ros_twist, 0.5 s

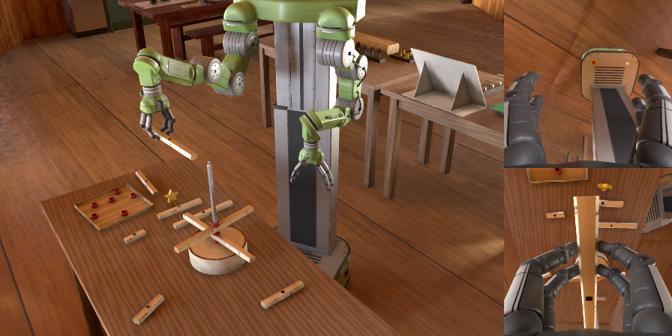R 611 -245 384, -1 0 -100, -91 40 1, 19, tips 18 -17 145, 18 18 145, -18 18 145, -18 -18 145. L 252 172 90, 0 0 -100, 0 -100 0, 126, tips 18 74 147, 18 -74 147, -18 -74 147, -18 74 147. Base. Camera 1889 825 1131, -76 -43 -48, -46 89 -6

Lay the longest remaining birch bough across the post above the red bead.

right_twist: {linear: {x: 0.120, y: 0.202, z: 0.033}, angular: {x: 0.00, y: 0.01, z: 0.04}}
right_gripper: {position: 0.004}
right_thumb: {thumb_x: 0.000, thumb_y: 0.000, thumb_z: 0.000}
right_index: {index_x: 0.000, index_y: 0.000, index_z: 0.000}
right_middle: {middle_x: 0.000, middle_y: 0.000, middle_z: 0.000}
right_ring: {ring_x: 0.000, ring_y: 0.000, ring_z: 0.000}
left_twist: {linear: {x: 0.000, y: 0.001, z: 0.000}, angular: {x: 0.00, y: 0.00, z: 0.00}}
left_gripper: {position: 0.126}
left_thumb: {thumb_x: 0.000, thumb_y: 0.000, thumb_z: 0.000}
left_index: {index_x: 0.000, index_y: 0.000, index_z: 0.000}
left_middle: {middle_x: 0.000, middle_y: 0.000, middle_z: 0.000}
left_ring: {ring_x: 0.000, ring_y: 0.000, ring_z: 0.000}
cmd_vel: {linear: {x: 0.000, y: 0.000}, angular: {z: 0.000}}
